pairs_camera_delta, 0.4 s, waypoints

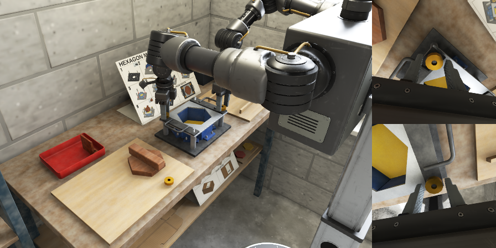R 157 -78 1294, -1 83 56, 67 -41 62, 43. L -85 -44 1240, -1 82 57, 21 -55 81, 43. Camera 786, 1 -82 -57

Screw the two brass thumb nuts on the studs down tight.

R: position x=+0 y=+0 z=+0 rotation rx=+0.7 ry=-42.3 rz=-29.2 grip=+1 | L: position x=+0 y=+0 z=+0 rotation rx=+0.8 ry=-42.4 rz=-28.9
